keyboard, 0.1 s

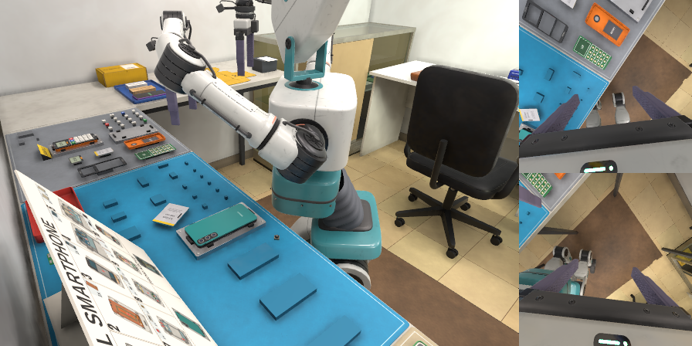R -48 286 1215, 0 100 0, 21 0 98, 128. L -234 369 973, 0 100 0, 20 0 98, 128. Base. Camera 514, 0 52 86, 100 0 0

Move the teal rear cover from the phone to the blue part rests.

B 0 0 2.5
